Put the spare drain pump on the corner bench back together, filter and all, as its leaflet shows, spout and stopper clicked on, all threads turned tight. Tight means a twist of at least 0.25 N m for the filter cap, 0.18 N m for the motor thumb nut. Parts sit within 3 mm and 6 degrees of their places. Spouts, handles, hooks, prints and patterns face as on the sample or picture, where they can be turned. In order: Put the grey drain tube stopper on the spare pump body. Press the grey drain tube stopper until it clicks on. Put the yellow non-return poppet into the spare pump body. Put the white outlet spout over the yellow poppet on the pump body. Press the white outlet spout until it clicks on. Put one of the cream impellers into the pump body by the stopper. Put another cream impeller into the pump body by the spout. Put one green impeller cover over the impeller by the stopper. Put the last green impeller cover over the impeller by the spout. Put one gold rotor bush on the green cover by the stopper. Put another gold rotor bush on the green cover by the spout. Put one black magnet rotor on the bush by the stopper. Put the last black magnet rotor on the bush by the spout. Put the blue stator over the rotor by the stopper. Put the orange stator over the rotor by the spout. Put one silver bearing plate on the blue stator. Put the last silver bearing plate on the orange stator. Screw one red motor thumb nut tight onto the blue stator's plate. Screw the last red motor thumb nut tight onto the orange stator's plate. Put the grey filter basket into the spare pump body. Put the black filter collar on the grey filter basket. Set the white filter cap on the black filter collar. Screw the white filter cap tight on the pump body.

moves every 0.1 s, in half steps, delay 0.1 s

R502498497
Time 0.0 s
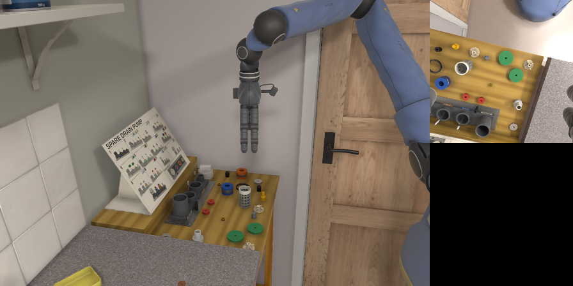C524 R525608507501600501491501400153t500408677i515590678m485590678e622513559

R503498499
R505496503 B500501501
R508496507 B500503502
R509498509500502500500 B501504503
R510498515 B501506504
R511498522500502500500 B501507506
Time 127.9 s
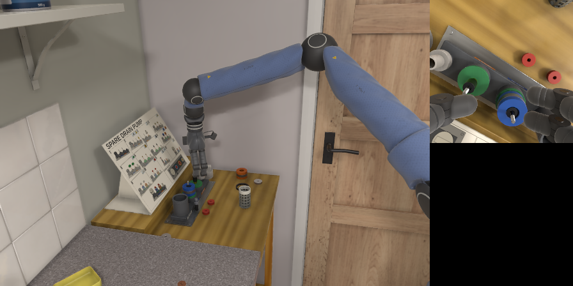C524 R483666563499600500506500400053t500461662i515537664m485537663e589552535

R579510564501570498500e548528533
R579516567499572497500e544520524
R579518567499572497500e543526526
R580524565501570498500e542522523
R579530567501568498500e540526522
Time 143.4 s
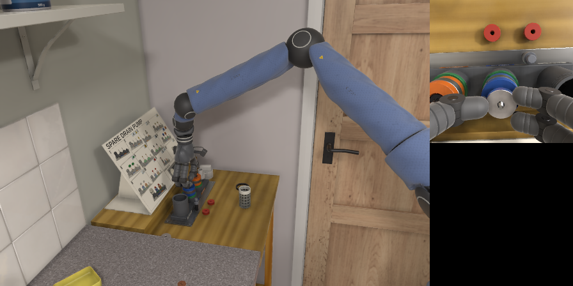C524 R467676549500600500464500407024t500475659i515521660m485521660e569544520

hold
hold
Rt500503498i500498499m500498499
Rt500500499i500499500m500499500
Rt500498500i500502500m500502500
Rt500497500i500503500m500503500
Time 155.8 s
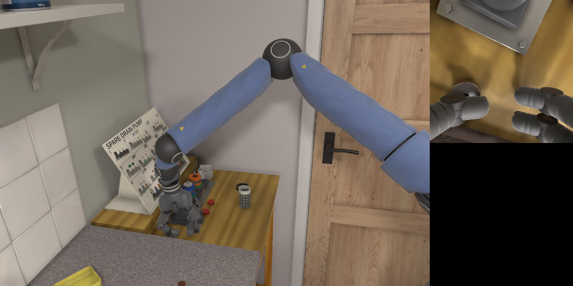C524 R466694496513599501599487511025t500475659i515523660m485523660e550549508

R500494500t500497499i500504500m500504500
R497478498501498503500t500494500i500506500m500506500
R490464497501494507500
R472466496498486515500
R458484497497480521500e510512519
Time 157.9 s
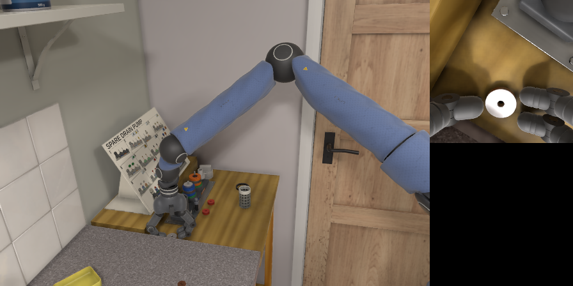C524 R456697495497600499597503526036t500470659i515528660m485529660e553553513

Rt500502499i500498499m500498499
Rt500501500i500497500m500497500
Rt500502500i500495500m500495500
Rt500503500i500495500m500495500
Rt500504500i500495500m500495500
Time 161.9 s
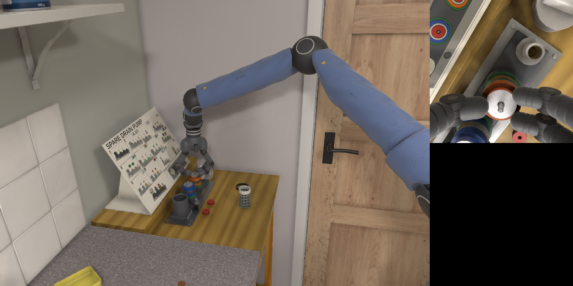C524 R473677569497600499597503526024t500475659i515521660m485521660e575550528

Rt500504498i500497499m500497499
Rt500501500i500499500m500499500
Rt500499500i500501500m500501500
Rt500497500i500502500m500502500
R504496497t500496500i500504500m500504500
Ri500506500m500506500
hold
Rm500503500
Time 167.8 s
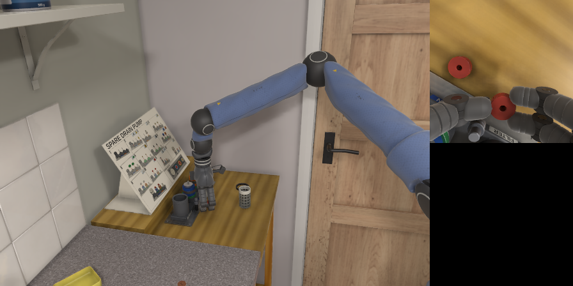C524 R483682531500600500528500404017t500479658i515518660m485518660e588562540

R486404517500464500500
R477416526501450498500
R469434531501440498500
R467456534502434501500
R469472535502432501500
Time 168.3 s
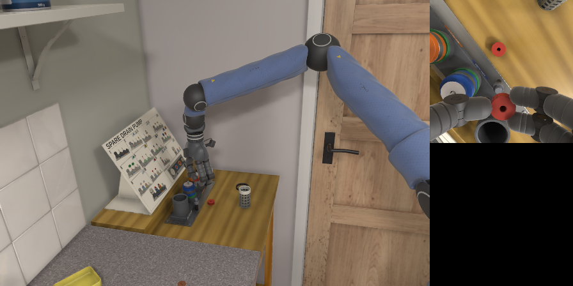C524 R477666538500600500567500426017t500479658i515518660m485518660e584547530

R471486536502432501500
R471496536502434501500
R471506532502438501500
R475516529502444501500
R482520520501458503500
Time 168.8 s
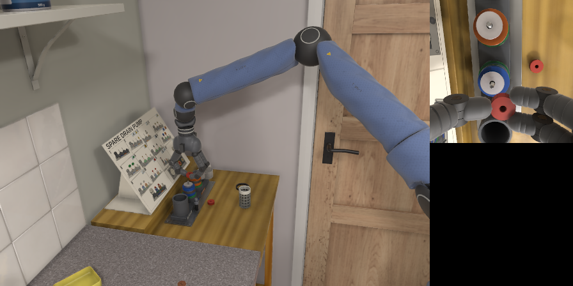C524 R468666547501600500597499475017t500479658i515518660m485518660e573543521

R493520512501474503500
R500510504
hold
hold
hold
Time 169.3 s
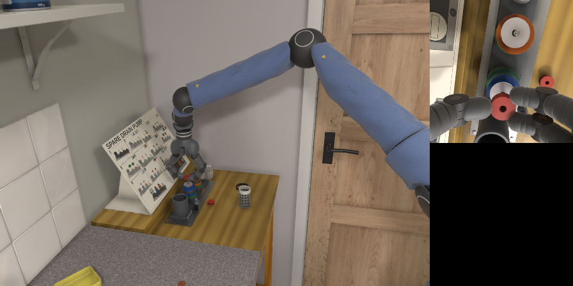C524 R467670549500600500599500486017t500479658i515518660m485518660e571544521

R501500498
R502506501
R503510499
R503510499
R504510497i500495497m500496498
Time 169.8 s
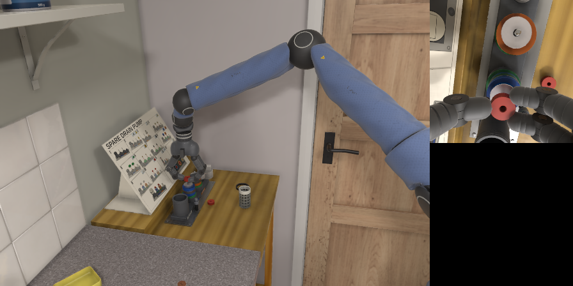C524 R467673550500600500599500486017t500479658i515518660m485518660e571545522

R504512497500500500500
hold
hold
R501496498
R501496498
Rt500503499i500497499m500497499
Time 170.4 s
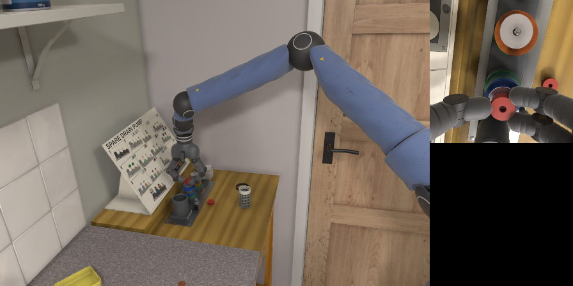C524 R467674549500600500599500486017t500479658i515518659m485518659e570546522

R501494498t500501500i500499500m500499500
R501492498499500497500t500499500i500501500m500501500
R501480498499500490500t500498500i500502500m500502500
R503472499499500486500t500496499i500503499m500503499
R510470494498500483500i500504499m500503499
R522482494498498483500t500497500i500504500m500504500e447506464
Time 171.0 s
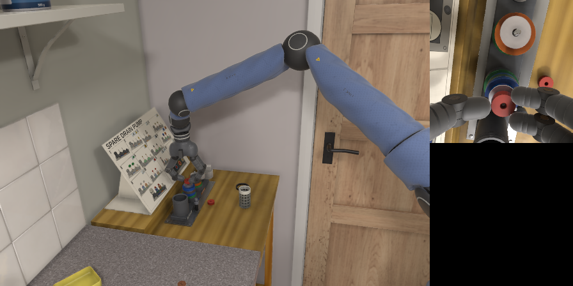C524 R468670549509600499599491486024t500475658i515521659m485521659e563544515

R523494496498500487500e467512482
R519506499i500502501
R515508510
R514506519t500500501
R523506517
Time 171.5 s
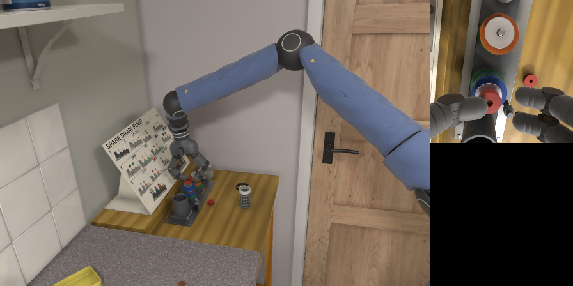C524 R471671550514599498598486486028t500474657i515524660m485524659e561544514

R530506508
R533506493t500499503
R530504480
R519504469
R506506464
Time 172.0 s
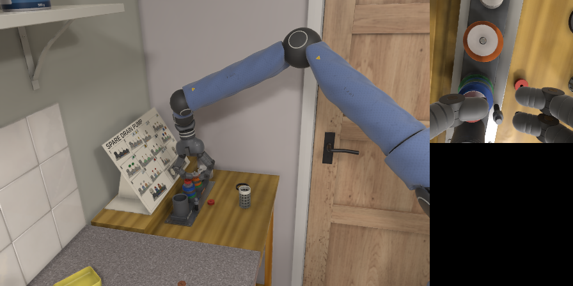C524 R477671550513599498598487486026t500475657i515524660m485524660e568542517

R490506469t500498504
R479506477t500497504
R471504491t500495504
R473504503
R480504519t500492505
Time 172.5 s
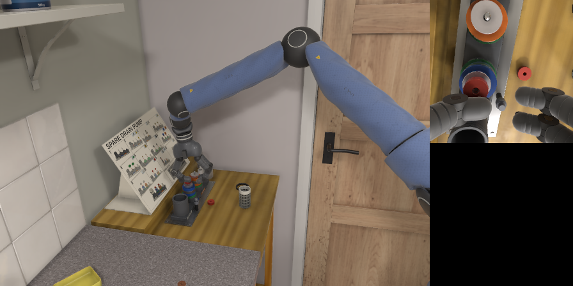C524 R472671545514599498598486486023t500478657i515524660m485524660e562543514

R489506528
R505506532t500491505
R518506529
R529506518t500491505
R535506508501500498500
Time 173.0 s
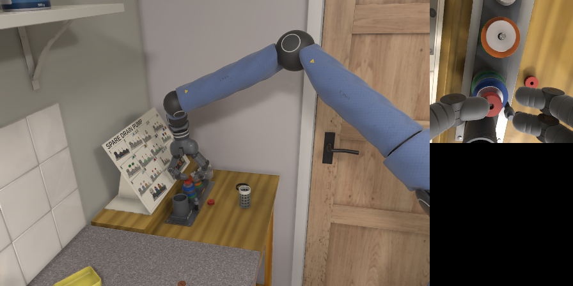C524 R471671551513599498598487487027t500474658i515524660m485524660e562544515

R536508493
R532510479
R520510468t500499503
R507510463t500499503
R491510467t500499503
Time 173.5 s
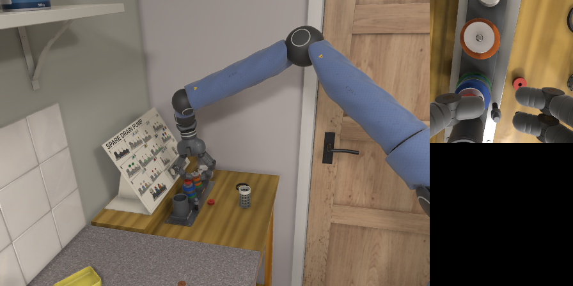C524 R477670547512599498598488486030t500472659i515524660m485524660e568542517

R480510475t500499503
R474510490
R473508503
R481506517
R490506526t500493504
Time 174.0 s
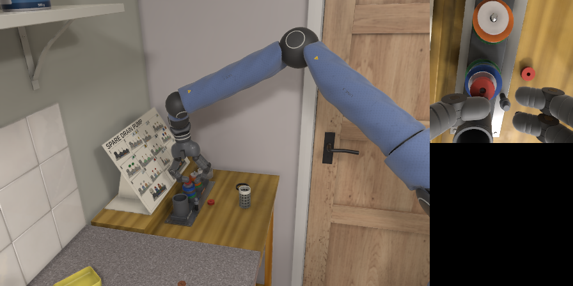C524 R470671546513599498598486486025t500477658i515524660m485524660e561543513

R506506531
R518506529t500493504e495522513
R530508521t500493504e506516517
R536508509t500494504e512510516
R537508491
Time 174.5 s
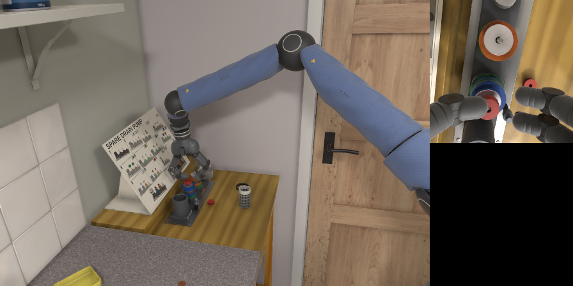C524 R474671552513599498598487487030t500471659i515524660m485524660e564544516

R531508476
R518510467t500499503
R504510463t500499504
R491508467t500499504
R480508475
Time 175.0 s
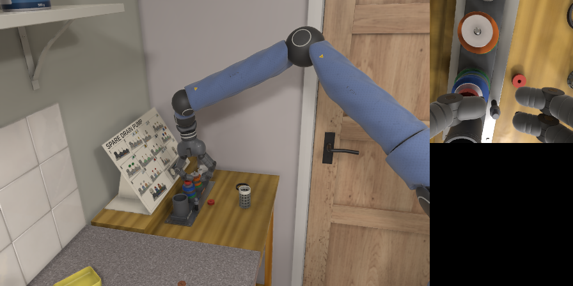C524 R477671547513599498598487486028t500473659i515524660m485524660e567542517

R474508490t500497503
R474508502
R484508505
Rt500493504
Rt500492504
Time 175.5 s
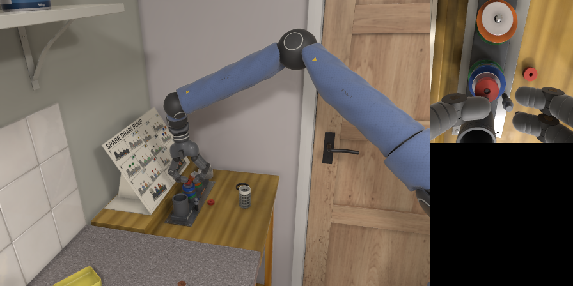C524 R471671545514599498598486486024t500477658i515524660m485524660e561544514

hold
Rt500491505
R502506501
R498506512t500491505
R497506526
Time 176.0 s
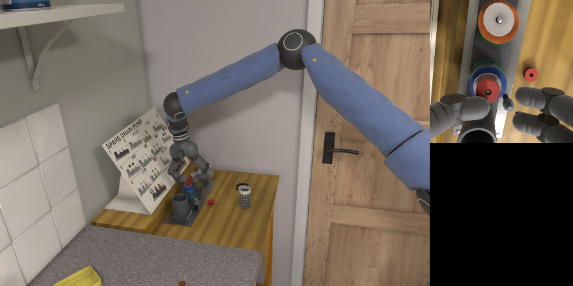C524 R471671546513599498598487486026t500475658i515524660m485524660e561544514

R506506531
R519506527
R531506517
R537508507
R537510491t500498503
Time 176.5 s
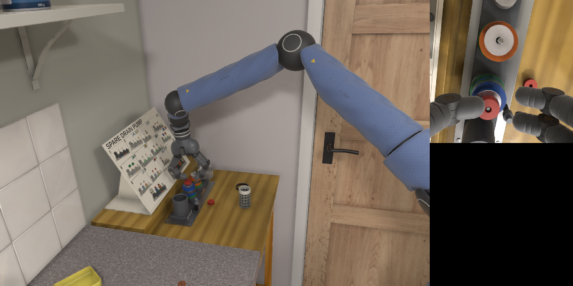C524 R473671552513599498598487487033t500469660i515524660m485524660e564544516

R533510477t500501503
R521512466t500503502
R505512462t500502503
R488510468t500501502
R479510477t500500502
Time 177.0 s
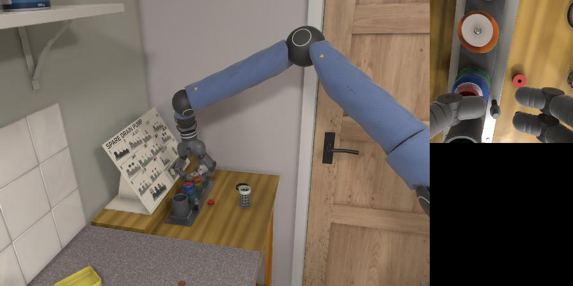C524 R476671546512599498598487486028t500473659i515524660m485524660e567542517

R475508491
R475508504
R480506519t500495504
R491504529t500493504
R508506532
